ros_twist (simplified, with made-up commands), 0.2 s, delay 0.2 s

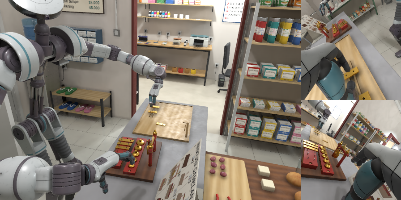R 619 -355 992, 22 43 -87, 38 79 48, 119, tips 21 -14 152, 30 130 154, 6 130 154. L 542 459 913, 0 -5 -100, -5 100 -5, 15, tips 24 -33 133, 26 -83 135, 9 -54 92. Base. Camera 909 -969 1620, -24 88 -41, 96 28 4

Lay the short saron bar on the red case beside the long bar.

right_twist: {linear: {x: 0.000, y: 0.000, z: 0.000}, angular: {x: 0.00, y: 0.00, z: 0.00}}
right_gripper: {position: 0.119}
right_thumb: {thumb_x: 0.000, thumb_y: 0.000, thumb_z: 0.000}
right_index: {index_x: 0.000, index_y: 0.000, index_z: 0.000}
right_middle: {middle_x: 0.000, middle_y: 0.000, middle_z: 0.000}
left_twist: {linear: {x: 0.004, y: 0.048, z: -0.038}, angular: {x: 0.00, y: 0.00, z: 0.00}}
left_gripper: {position: 0.015}
left_thumb: {thumb_x: 0.000, thumb_y: 0.000, thumb_z: 0.000}
left_index: {index_x: 0.000, index_y: 0.000, index_z: 0.000}
left_middle: {middle_x: 0.000, middle_y: 0.000, middle_z: 0.000}
cmd_vel: {linear: {x: 0.000, y: 0.000}, angular: {z: 0.00}}
